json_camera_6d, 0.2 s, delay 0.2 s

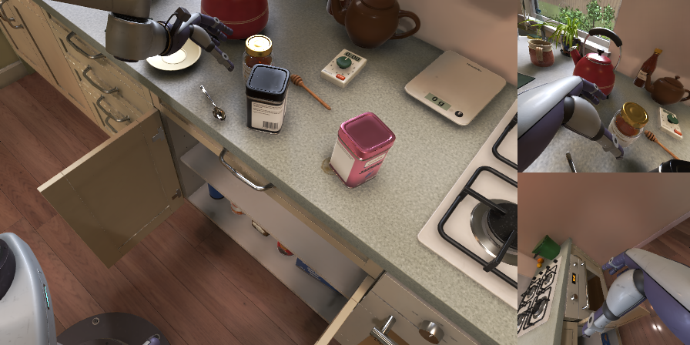R -99 253 410, 76 -18 62, 39 90 -22, 106, tips 16 -12 136, 28 115 137, 6 116 138, -18 116 134. L -75 -283 867, 74 29 60, 12 83 -55, 97, tips 17 6 137, 28 -107 138, 6 -108 138, -17 -108 134. Camera 1571, 2 -56 -83
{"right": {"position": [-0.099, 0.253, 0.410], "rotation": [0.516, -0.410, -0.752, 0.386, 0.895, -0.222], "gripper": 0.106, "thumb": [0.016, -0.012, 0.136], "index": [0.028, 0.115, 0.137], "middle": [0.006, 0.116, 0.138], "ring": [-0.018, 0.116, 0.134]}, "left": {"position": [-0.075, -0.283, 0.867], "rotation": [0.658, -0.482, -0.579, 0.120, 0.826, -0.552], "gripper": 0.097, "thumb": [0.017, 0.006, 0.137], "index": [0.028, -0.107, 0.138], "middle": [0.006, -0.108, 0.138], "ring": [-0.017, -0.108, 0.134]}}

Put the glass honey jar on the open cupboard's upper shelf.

{"right": {"position": [-0.099, 0.253, 0.410], "rotation": [0.516, -0.410, -0.752, 0.387, 0.895, -0.222], "gripper": 0.106, "thumb": [0.016, -0.012, 0.136], "index": [0.028, 0.115, 0.137], "middle": [0.006, 0.116, 0.138], "ring": [-0.018, 0.116, 0.134]}, "left": {"position": [-0.019, -0.271, 0.899], "rotation": [0.656, -0.483, -0.580, 0.122, 0.826, -0.551], "gripper": 0.092, "thumb": [0.017, 0.003, 0.137], "index": [0.027, -0.103, 0.138], "middle": [0.005, -0.106, 0.138], "ring": [-0.017, -0.103, 0.134]}}
